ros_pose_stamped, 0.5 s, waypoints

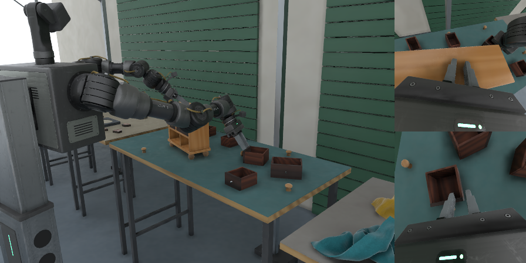R 713 -422 86, 8 -54 -84, -99 -14 0, 26. L 718 -83 257, 54 -56 -63, -72 -70 0, 18. Base. Camera -574 -1095 574, 78 57 -27, 58 -81 -3
right_pose: {position: {x: 0.7129, y: -0.4215, z: 0.0862}, orientation: {x: 0.724, y: -0.628, z: 0.216, w: 0.186}}
right_gripper: {position: 0.0258}
left_pose: {position: {x: 0.7178, y: -0.0832, z: 0.2573}, orientation: {x: 0.831, y: -0.351, z: 0.398, w: 0.168}}
left_gripper: {position: 0.0184}
base: {forward: 0.0000, left: 0.0000, turn_left: 0.000}

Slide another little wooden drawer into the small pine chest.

right_pose: {position: {x: 0.7168, y: -0.4351, z: 0.0627}, orientation: {x: 0.725, y: -0.629, z: 0.213, w: 0.183}}
left_pose: {position: {x: 0.7187, y: -0.0828, z: 0.2481}, orientation: {x: 0.834, y: -0.353, z: 0.390, w: 0.165}}
base: {forward: 0.0001, left: 0.0000, turn_left: 0.000}
